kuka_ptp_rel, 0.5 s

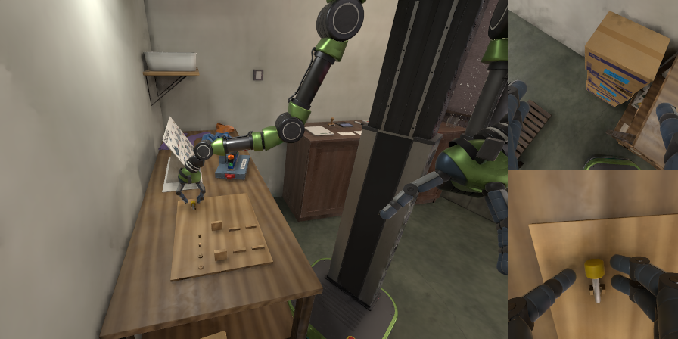R joints 40 14 66 12 -42 163, 500 -548 41, 1 2 -100, -88 48 0, 35, tips 0 -26 145, 12 25 147, -12 25 147. L joints 18 -2 138 52 -104 85, 502 240 382, 64 0 -77, 0 -100 0, 126, tips 0 75 145, 12 -74 147, -12 -74 147. Torso joints 769. Base. Camera 890 239 618, -62 -64 -45, -73 69 2

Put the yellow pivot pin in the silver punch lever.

R: PTP_REL {A1 -0.06, A2 0.45, A3 -1.39, A4 0.07, A5 0.71, A6 -0.10}
R: GRIP(30.1)
R: SET_thumb({thumb_x 0.0, thumb_y 3.8, thumb_z -0.1})
R: SET_index({index_x 0.0, index_y -4.3, index_z -0.1})
R: SET_middle({middle_x 0.0, middle_y -3.4, middle_z 0.1})
